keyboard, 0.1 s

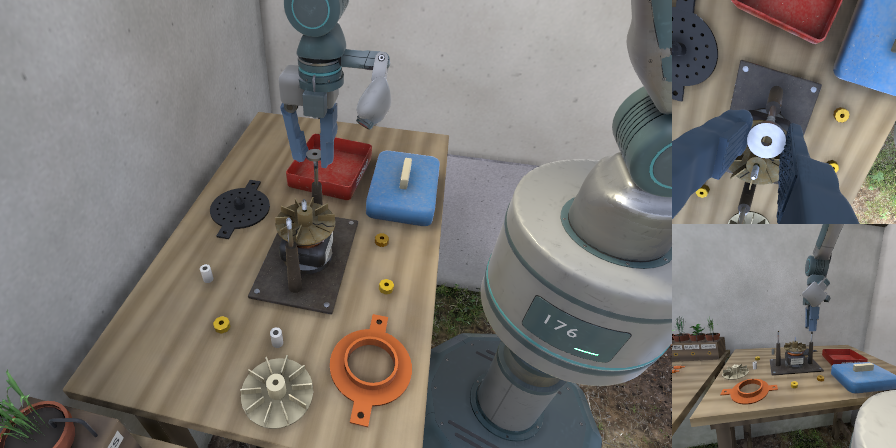R -22 436 619, 1 100 -1, 97 -1 -23, 28. Base. Camera 620, 0 69 72, 100 0 0

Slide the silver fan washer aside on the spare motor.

> w1 x28
